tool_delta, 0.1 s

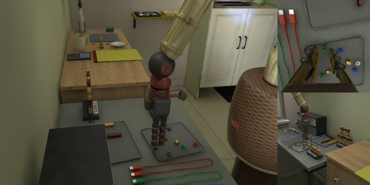R 79 545 699, 0 100 0, -21 0 98, 26. Base. Camera 1384, 1 46 89, 100 -3 0

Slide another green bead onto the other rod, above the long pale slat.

R499502513500500500500 B500500500
